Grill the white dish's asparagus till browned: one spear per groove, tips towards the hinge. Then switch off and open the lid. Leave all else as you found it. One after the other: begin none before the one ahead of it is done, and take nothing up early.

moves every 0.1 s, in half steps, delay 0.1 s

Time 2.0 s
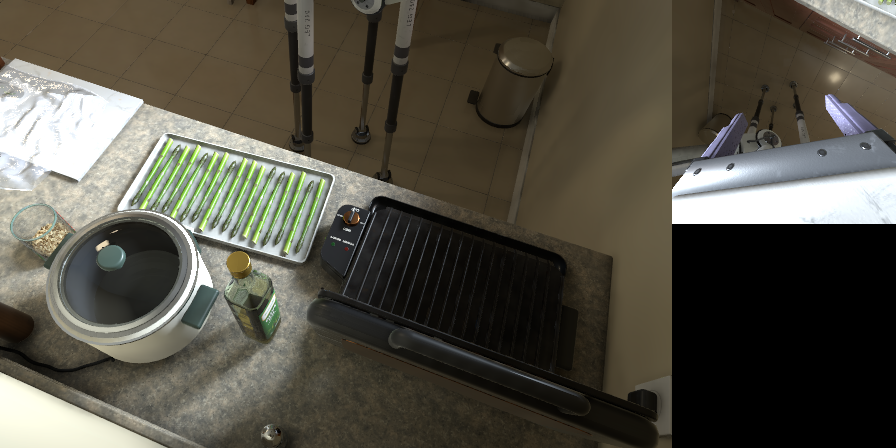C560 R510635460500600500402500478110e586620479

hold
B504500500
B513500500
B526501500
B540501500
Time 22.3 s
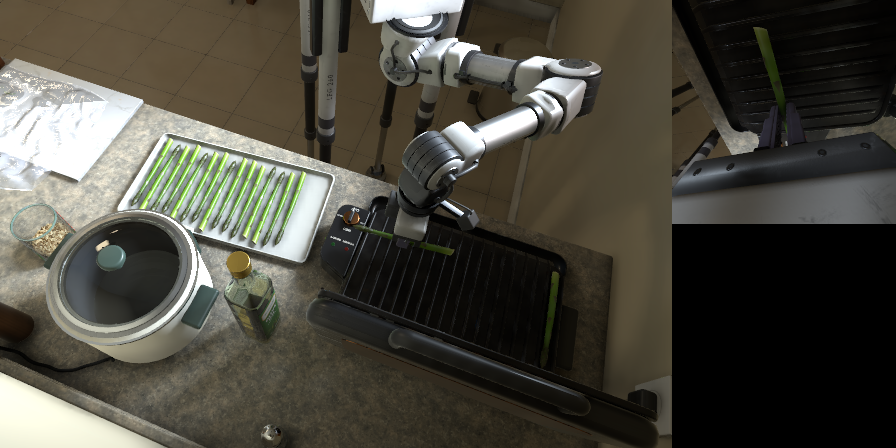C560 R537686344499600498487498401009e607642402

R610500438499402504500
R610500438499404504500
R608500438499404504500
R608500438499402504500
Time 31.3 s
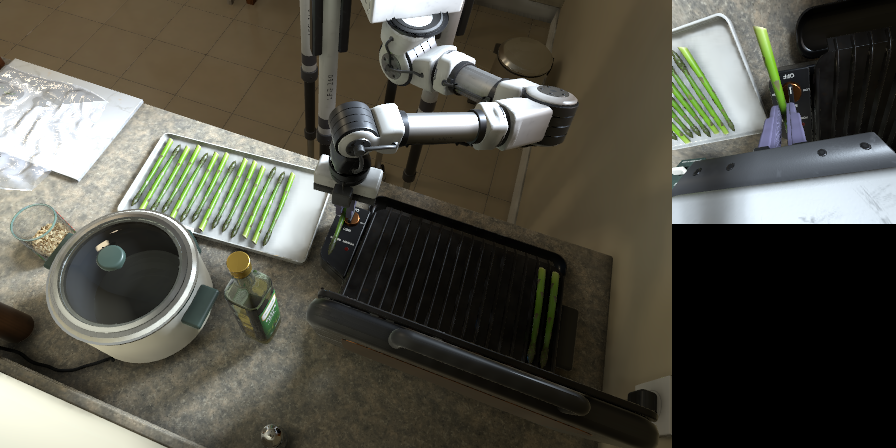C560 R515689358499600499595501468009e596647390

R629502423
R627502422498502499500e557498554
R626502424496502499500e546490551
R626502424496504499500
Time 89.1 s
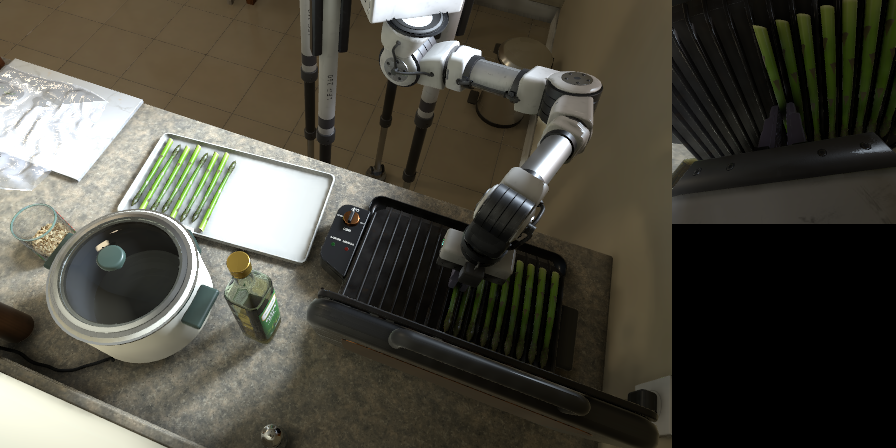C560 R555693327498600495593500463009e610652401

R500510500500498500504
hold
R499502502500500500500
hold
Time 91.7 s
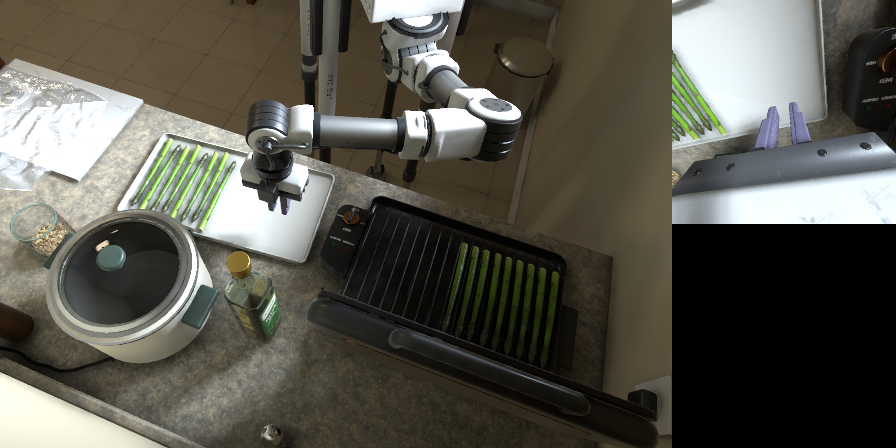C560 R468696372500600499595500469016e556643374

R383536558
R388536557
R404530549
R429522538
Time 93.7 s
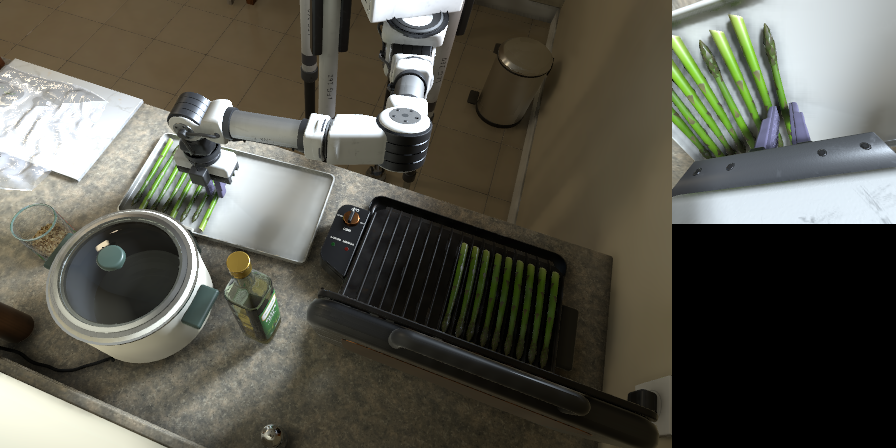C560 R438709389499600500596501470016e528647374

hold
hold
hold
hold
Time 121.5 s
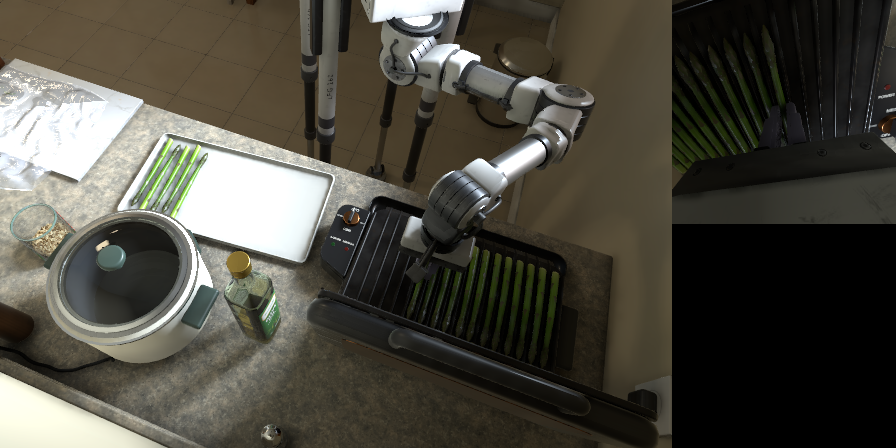C560 R540693333498600496407499537009e606654396

R500512500
R500508500500498500504
hold
R500502500
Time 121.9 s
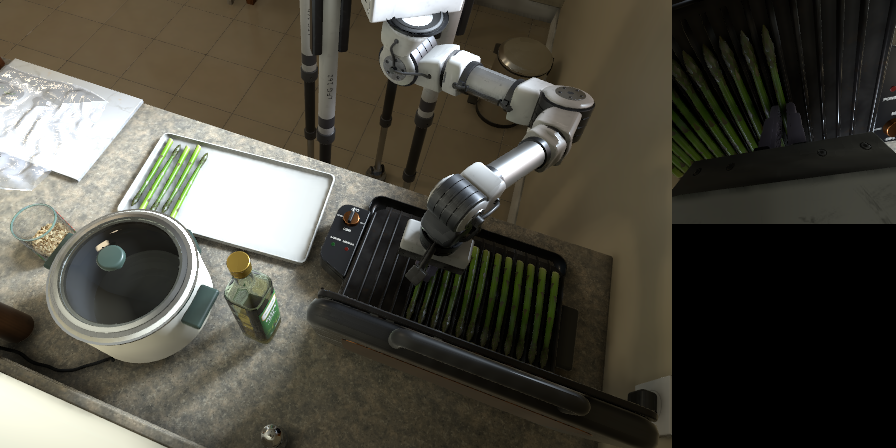C560 R540694333498600496407499536009e607655396

hold
hold
hold
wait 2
R488478507
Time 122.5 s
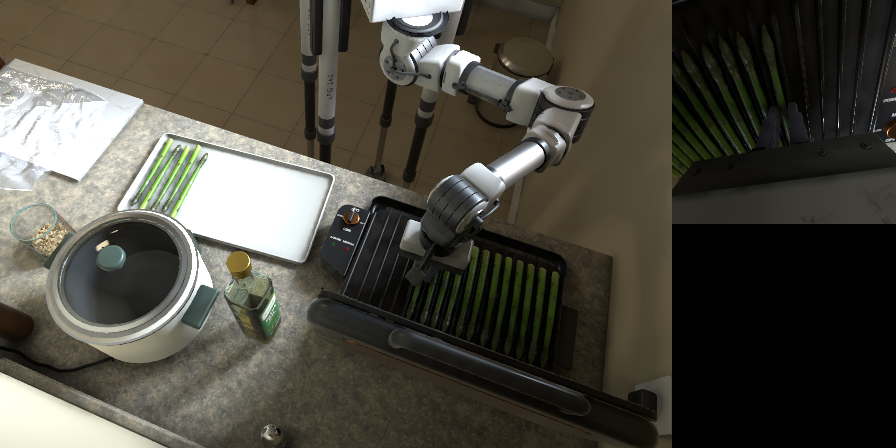C560 R540695333498600496407499536013e607655396

R468460518
R429462536
R398482551
R380496561501500498500
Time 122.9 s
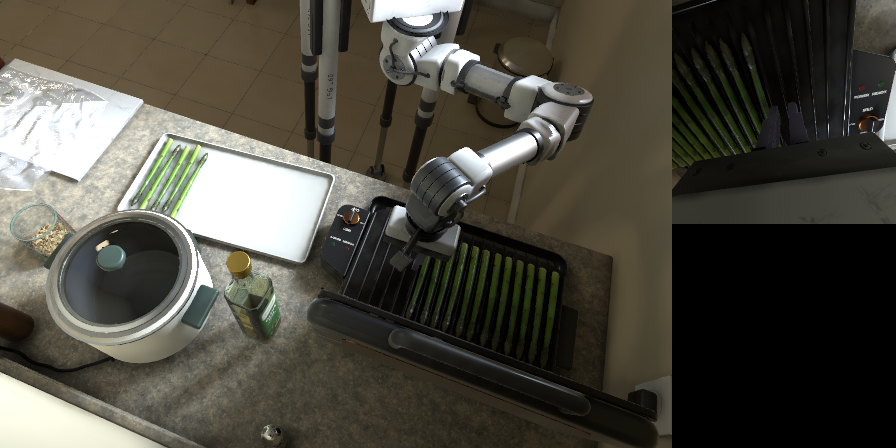C560 R528689339498600496407500536013e602650393

R377500564502498499503
R377500564
R377500564502498501500
R377504564502498501500
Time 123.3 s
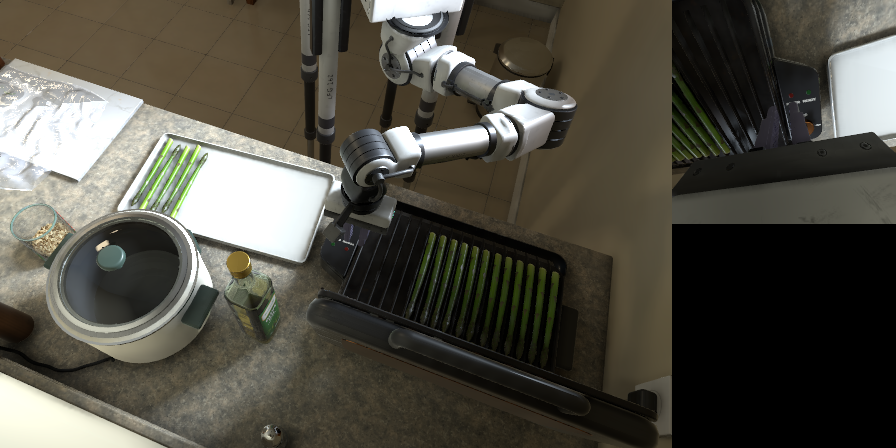C560 R503689352499600496406500535016e588646384

R377510564
R378516562502498501500e406482466
R380520563502498501500
R380524561502498501500
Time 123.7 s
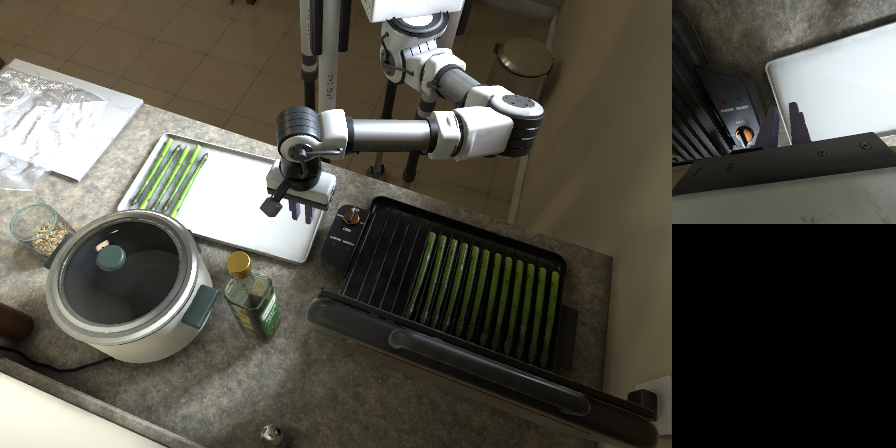C560 R479691365500600498406501534016e569643377

R380528561502498501500
R380530561502498501500
R382530564502498501500
R382530564
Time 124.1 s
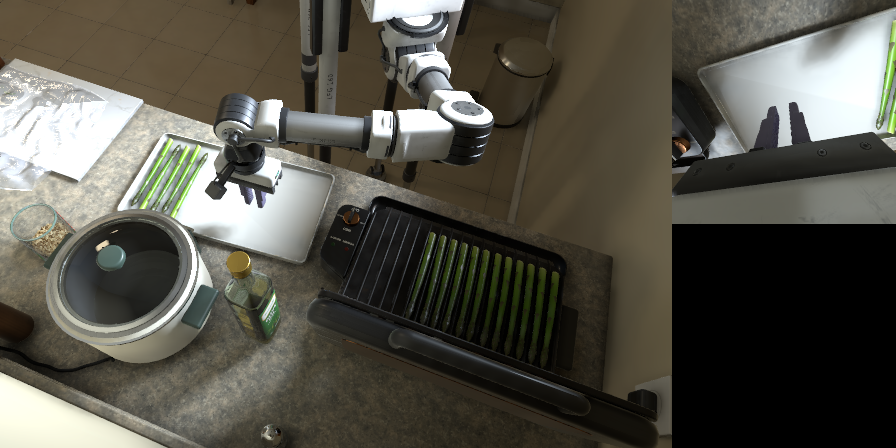C560 R456697378500600499405501532016e546643374

R380528561502498501500
R380528561
R385528560501498502500
R404524551
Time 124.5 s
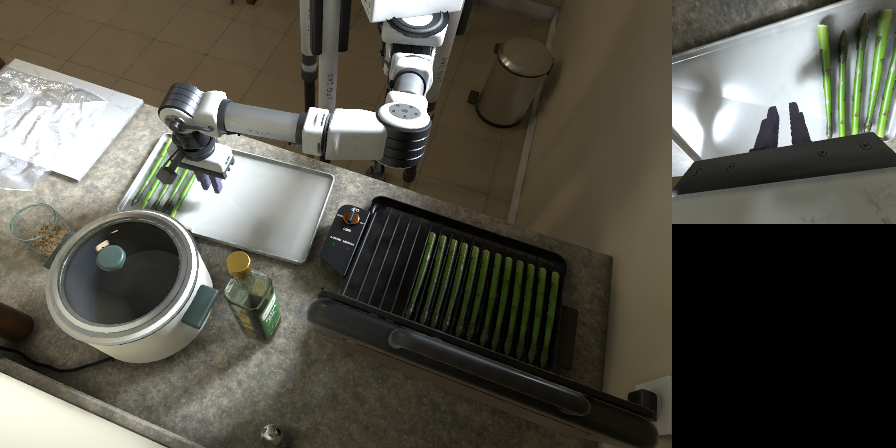C560 R432703390501600500405501531016e522646376

R429518538
R461510520
hold
hold
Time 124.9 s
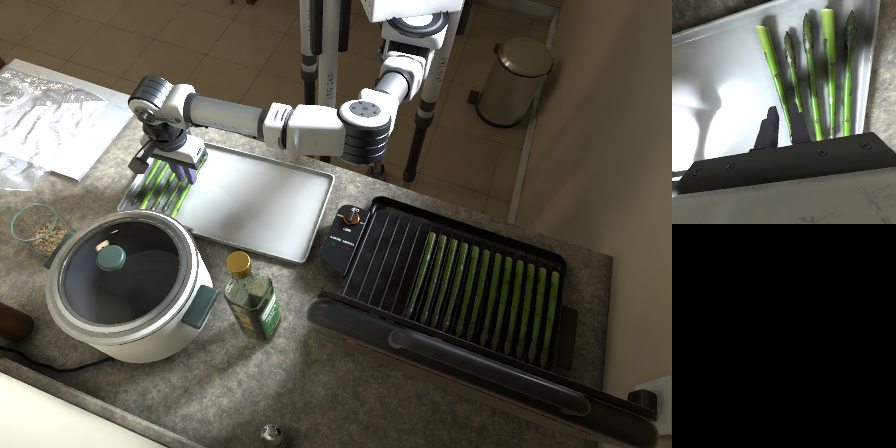C560 R422706396500600500405500531016e512648378

hold
hold
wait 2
R501498498
hold
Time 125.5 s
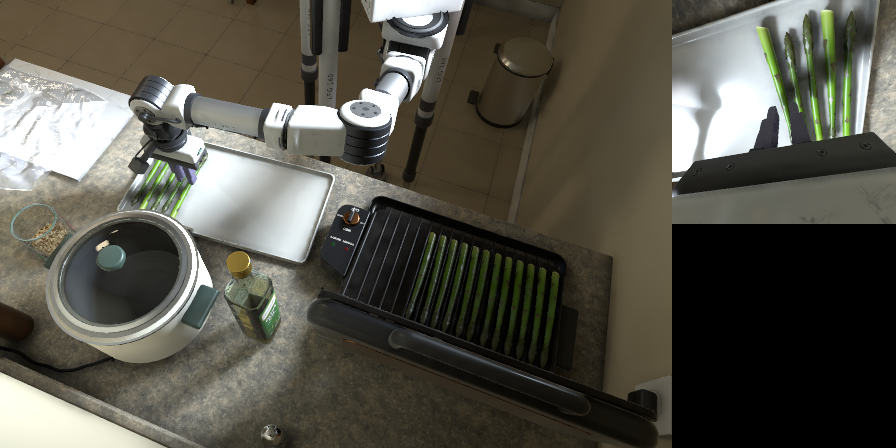C560 R423706395500600500405500531016e512648378

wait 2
R502504501
R502506501
R502510499500502500500
R501510498
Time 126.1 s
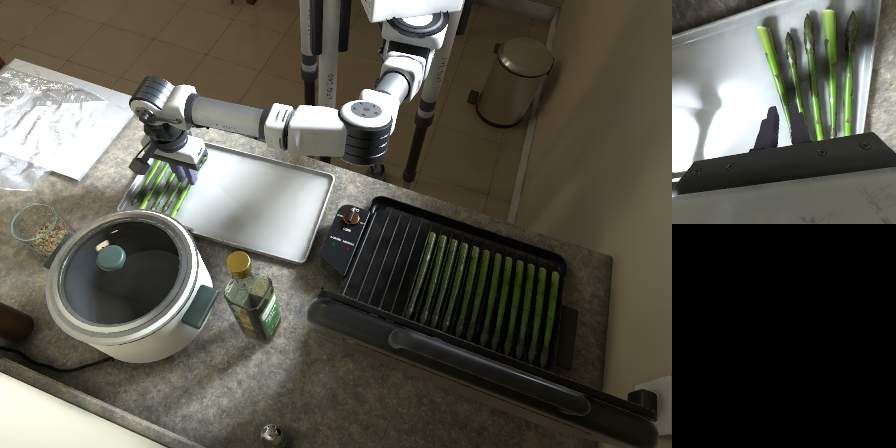C560 R423706395500600500405500531016e513648378

R501510498
R500508500
R501508498
R501510496
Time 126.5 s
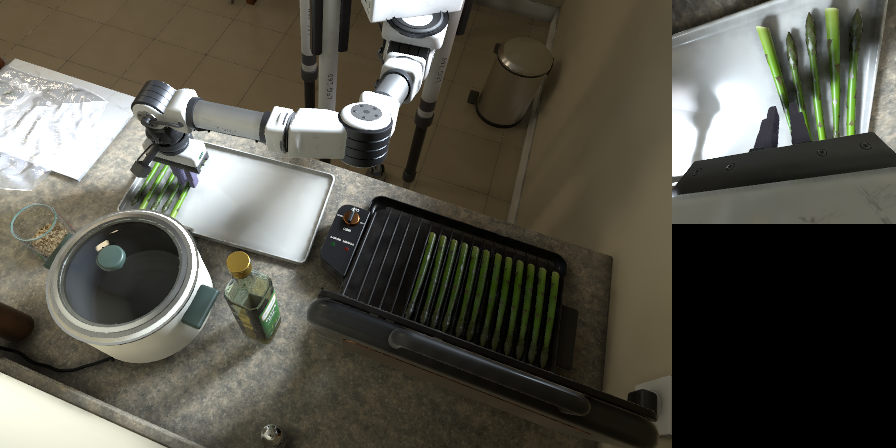C560 R423708395500600500405500532016e513649377

R502510492
R502510494
R501508496
R501506498
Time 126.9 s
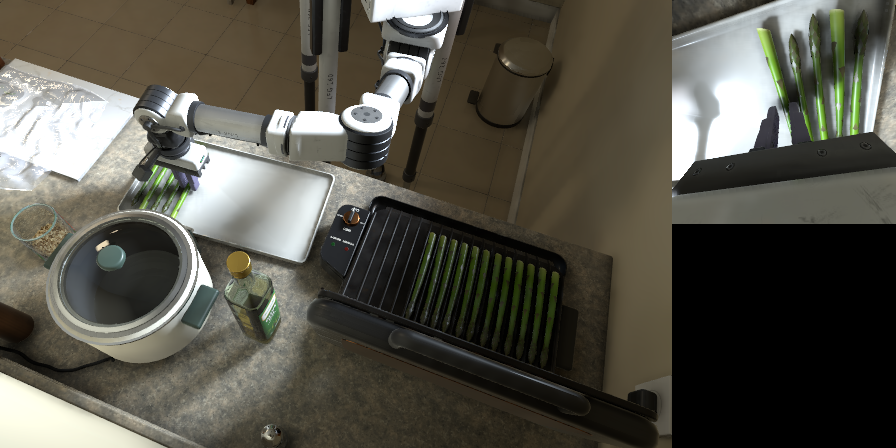C560 R423710394500600500405500532016e513650377

hold
R500500500500500500497
hold
hold
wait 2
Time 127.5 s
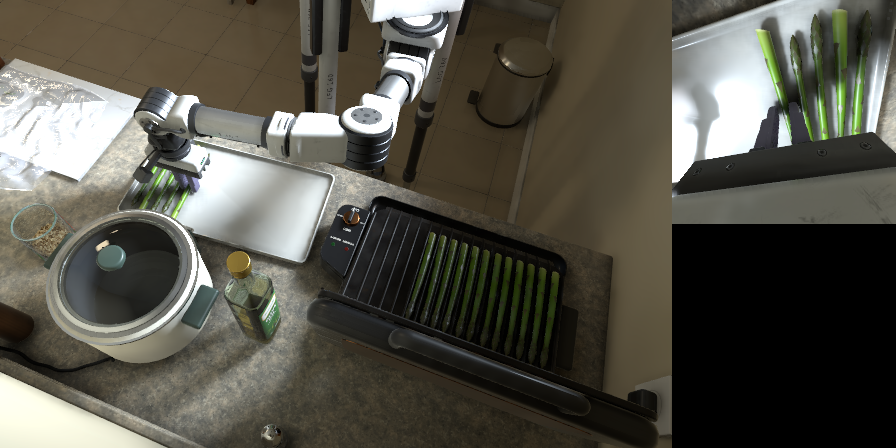C560 R423710394500600500405500532014e513650377

R500500500500500500497
hold
R500500500500500500497
hold
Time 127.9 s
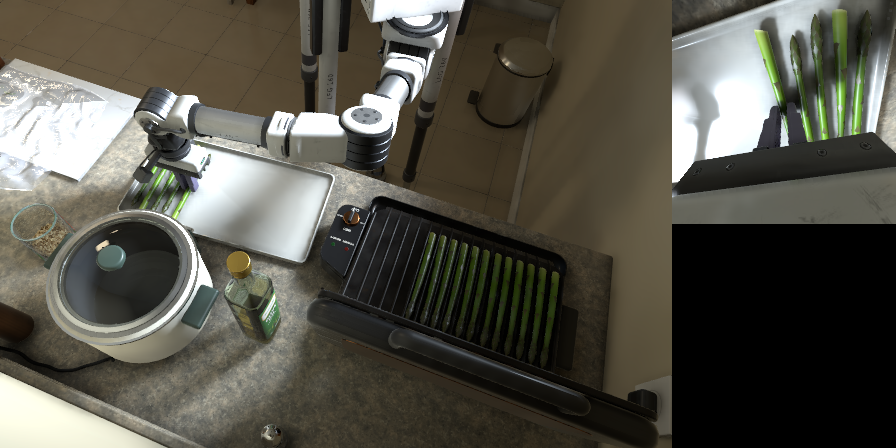C560 R423710394500600500405500532010e513650377

hold
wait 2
R509476496
R524452488500496500500
R559442469500480500500
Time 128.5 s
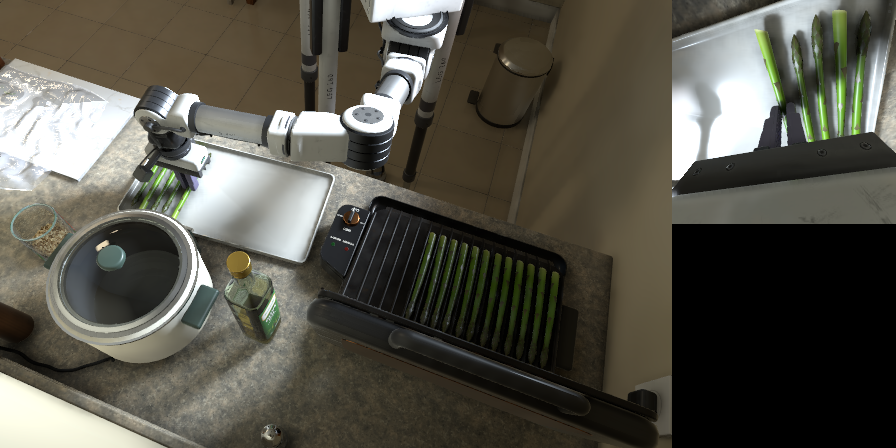C560 R426705392500600500405500530009e515648377

R589452453500460500500
R606460443500436500500e610486480
R605462445500416500500e606488487
R600464448500406500500e600490494
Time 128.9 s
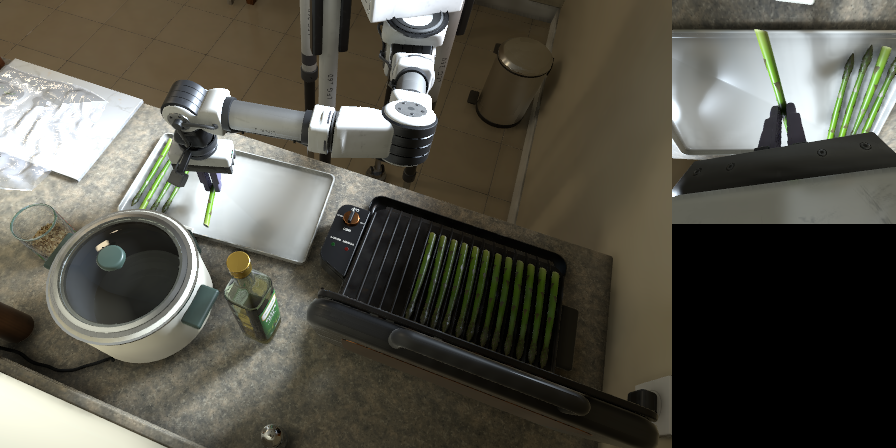C560 R444697383499600500400499492009e535644374

R599464447500404500500e596492499
R598466449500404500500e596490505
R599470447499402502500
R599474447499402502500e594494515
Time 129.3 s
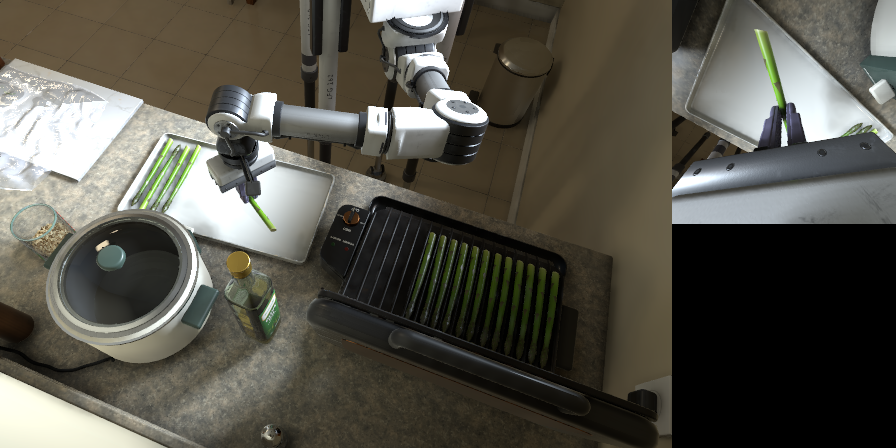C560 R464690372499600499427498431009e555641375

R600478448499404502500e591504516
R601486446501404502500e589500522
R602490444499404502500
R603494447499404502500
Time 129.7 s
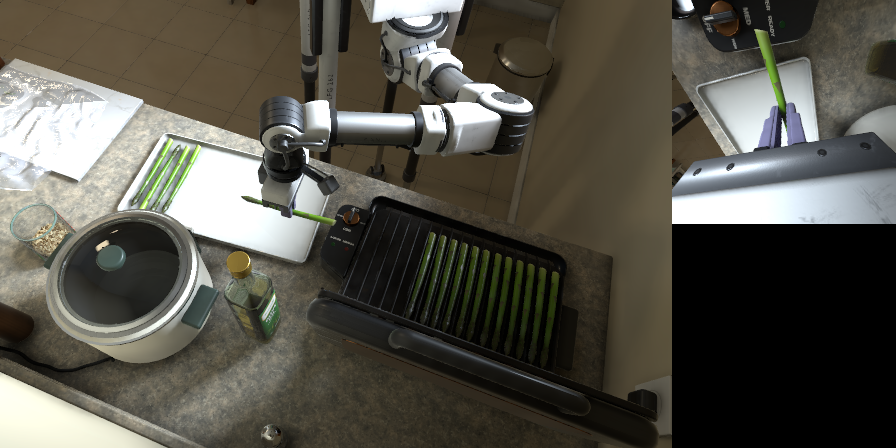C560 R486687360499600497494497400009e573640380

R603498447499404502500e577510531
R603500447501404502500e573520528
R602502444501404504500e567510534
R604500445499404504500e562490543
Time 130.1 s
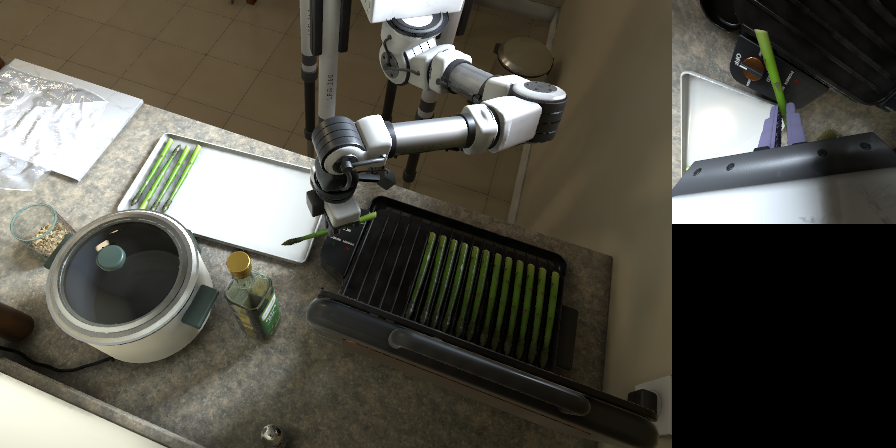C560 R504687350498600497550498413009e588641387

R604500445499406504500
R608502444499416504500
R610508442501432502500
R595516453500458500500
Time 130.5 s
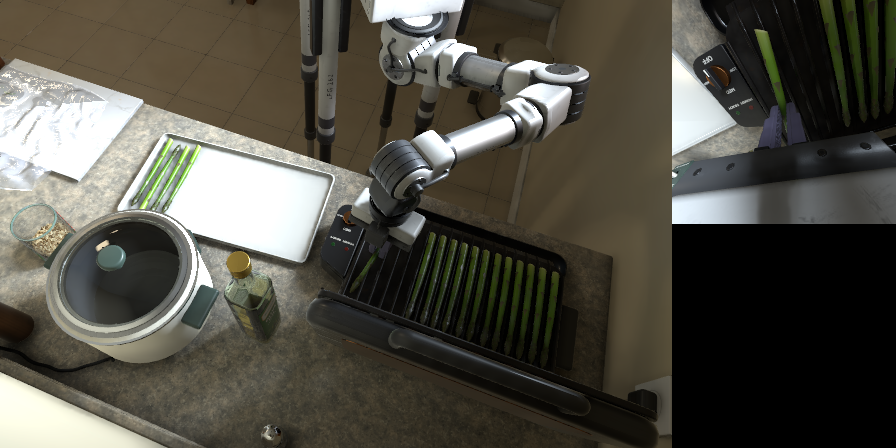C560 R528688338498600496591500459009e599640395

R569520464500482500500
R535516481
R512506493
hold
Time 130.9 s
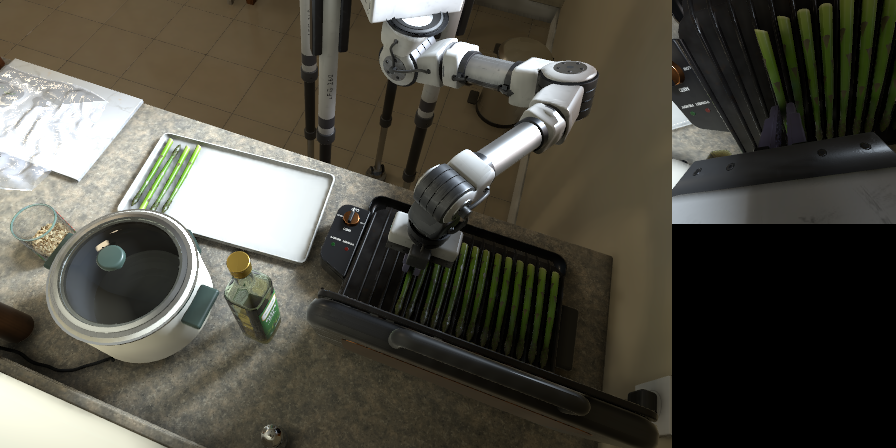C560 R535690334498600496593500463009e603642397

hold
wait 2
R501504502
R503508503500498500500
R505510504
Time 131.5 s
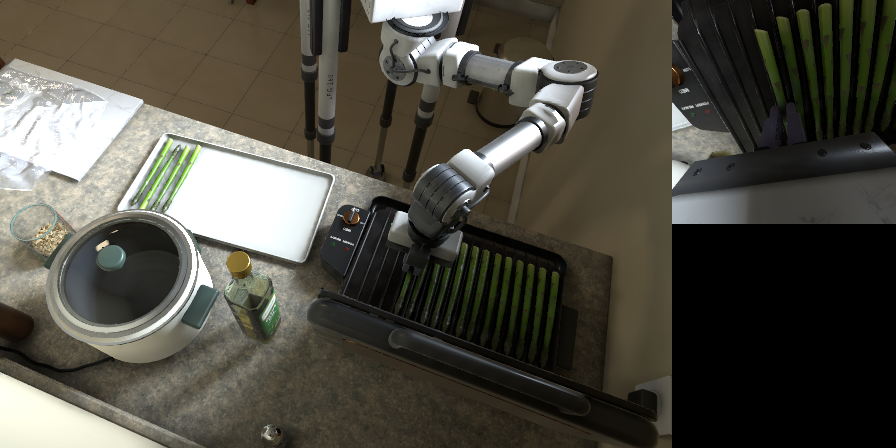C560 R535691335498600496593500464009e603642398

R505510504500498500500
R503512503
R501512502
R499512502
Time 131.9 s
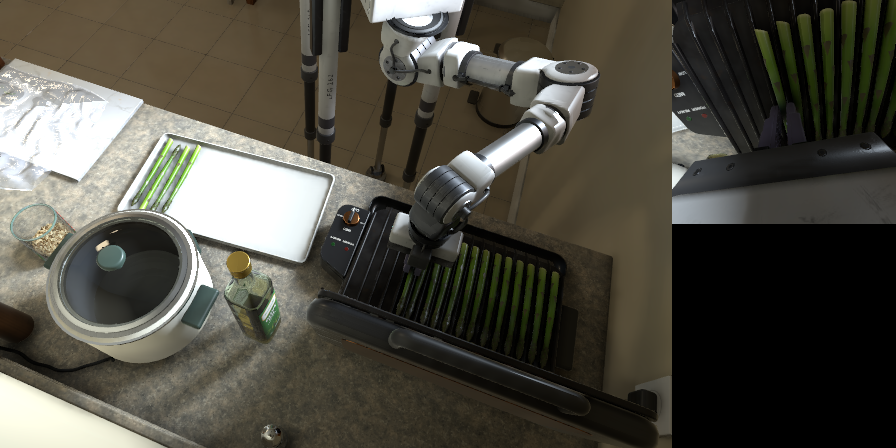C560 R535693335498600496593500464009e604643398

R500512500500500500504
R500508500
hold
hold
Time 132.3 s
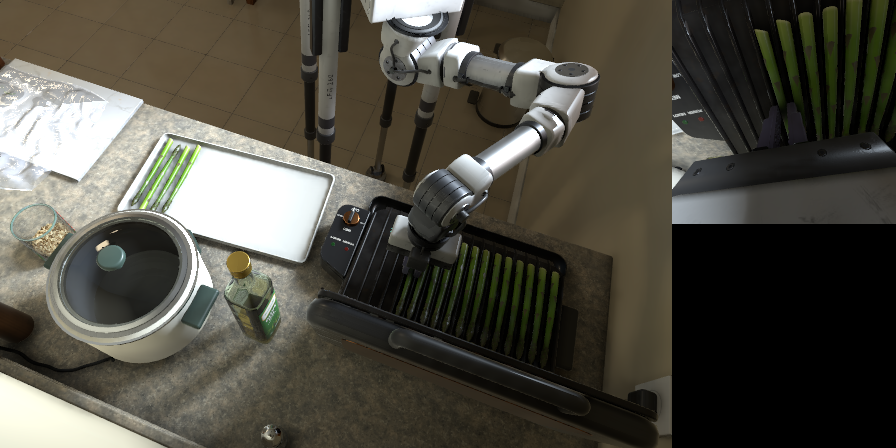C560 R535695335498600496593500464013e604644398

hold
R500500500
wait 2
R488478507
R468460518
R431462536e472486481
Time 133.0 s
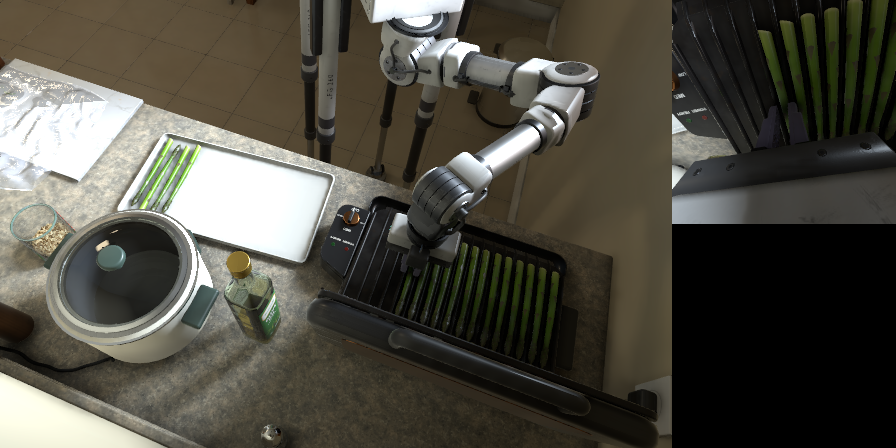C560 R531690337498600496593500464013e603641398

R400482552e461508462
R380498561502498501500e447506453
R375500564502498501503e436490456
R377500566502498501500e429482458
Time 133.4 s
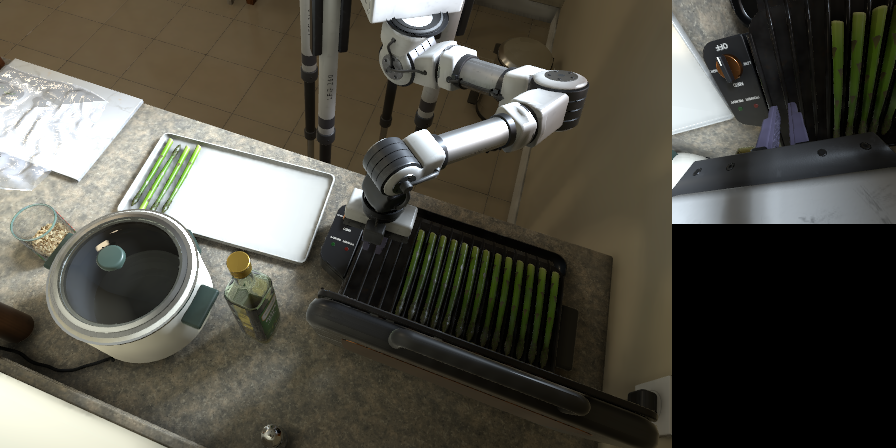C560 R511689348498600496594500465013e593641390

R377502566502498499500e421508448
R379508565e414516446
R378512562502498501500
R380516563502496501500
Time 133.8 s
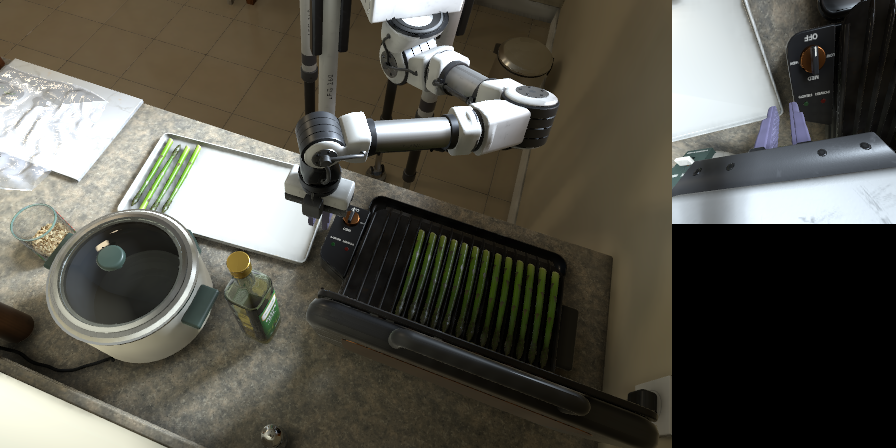C560 R487690361499600497594500466016e576641380

R379522565
R380526563502498501500
R380528563502498501500e386532469
R382528564502498501500e381542474
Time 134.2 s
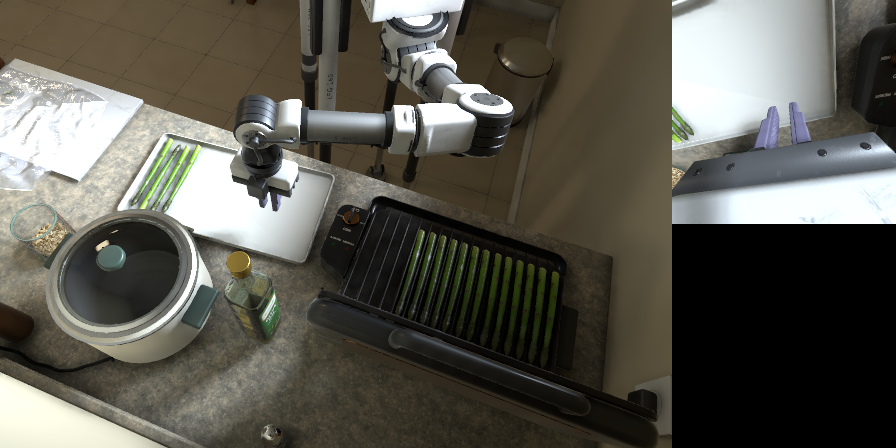C560 R463694374500600498595500468016e554642375

R382530564502498501500
R382528562502498501500
R380528563
R380528561501498502500
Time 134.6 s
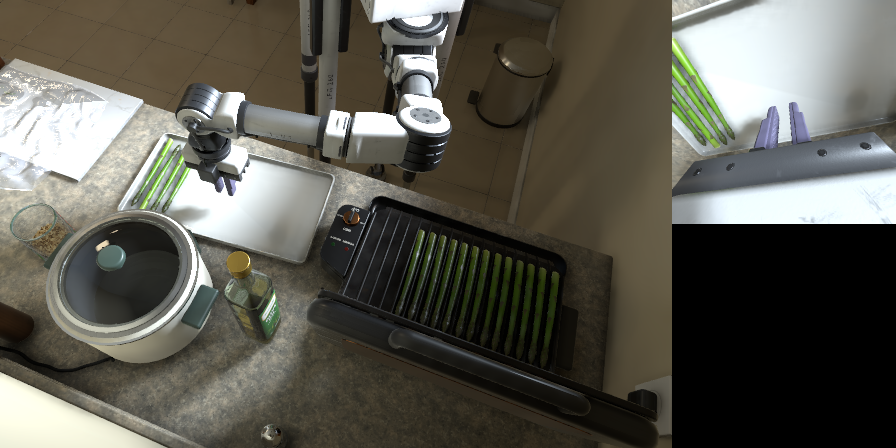C560 R439700387500600500595500469016e529646374

R385526560
R404522551
R427516537
R461510520
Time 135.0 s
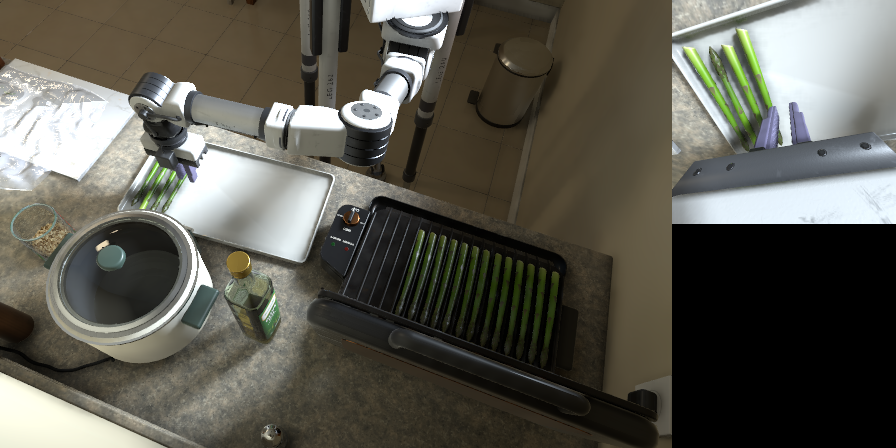C560 R420705398500600500595500470016e509649379

hold
R500500500500500500500
hold
hold
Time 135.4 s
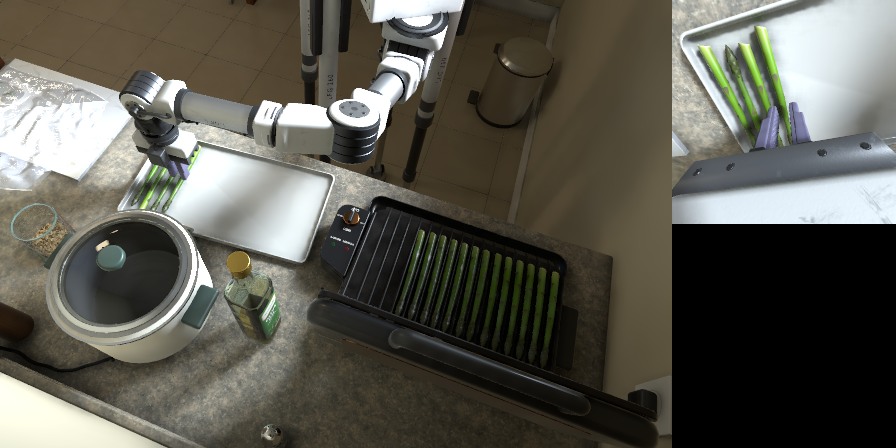C560 R418706398500600500595500470016e507649380

R500502500
R499504502
R501508504
R501510504
R501510502
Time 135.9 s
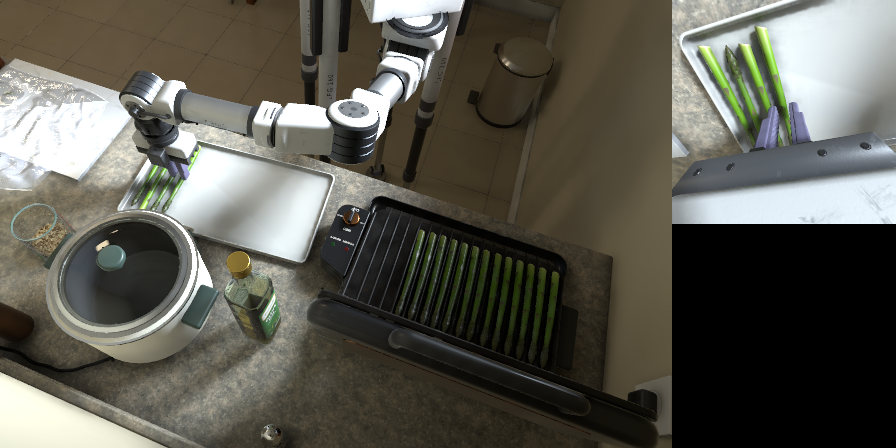C560 R418707399500600500595500470016e507650380

R502510501
R502510501
R502510501
R500510500
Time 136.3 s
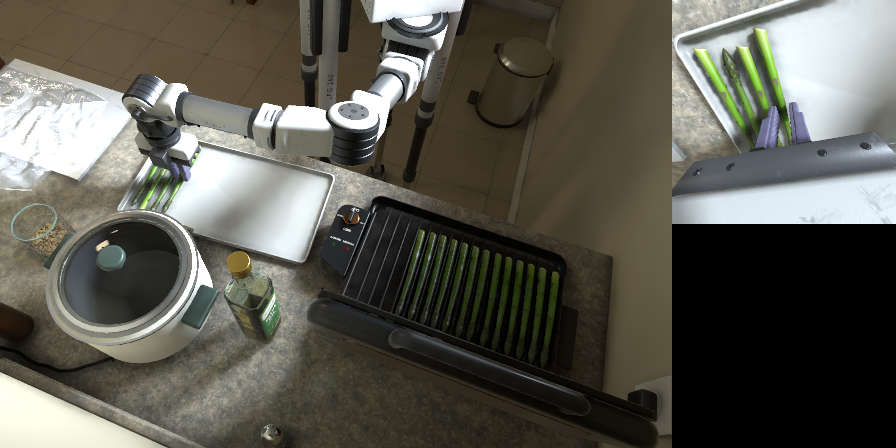C560 R418709399500600500595500470016e508650379

R500510500
R500508500
hold
hold
